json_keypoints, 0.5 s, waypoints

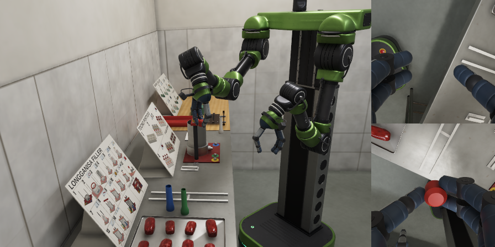R 683 87 1166, -2 -5 -100, -13 -99 5, 13, tips 0 -15 145, 12 15 147, -12 15 147. L 470 224 1035, 17 3 -98, 90 -40 15, 46, tips 0 32 145, 12 -31 147, -12 -31 147. Base. Camera 1316 943 1567, -51 -78 -36, -83 56 -5
{"right": {"points": [685.0, 93.0, 1286.1, 685.0, 103.3, 1165.5, 680.7, 70.8, 1167.2], "thumb": [0.0, -15.2, 145.3], "index": [11.5, 14.8, 146.6], "middle": [-11.5, 14.8, 146.9]}, "left": {"points": [449.6, 220.5, 1153.4, 499.8, 210.6, 1040.0, 440.5, 237.2, 1030.5], "thumb": [0.0, 31.8, 145.2], "index": [11.5, -30.9, 146.7], "middle": [-11.5, -31.1, 146.6]}, "base": [0.0, 0.0, 0.000]}

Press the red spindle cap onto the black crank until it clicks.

{"right": {"points": [643.6, 130.8, 1290.6, 642.1, 134.6, 1170.2, 642.0, 114.2, 1171.3], "thumb": [0.0, -5.5, 141.6], "index": [11.5, 6.4, 143.3], "middle": [-11.5, 4.2, 143.0]}, "left": {"points": [449.6, 219.5, 1153.6, 500.1, 209.7, 1040.3, 440.3, 236.5, 1030.6], "thumb": [0.0, 32.5, 145.1], "index": [11.5, -31.2, 146.7], "middle": [-11.5, -31.8, 146.6]}}
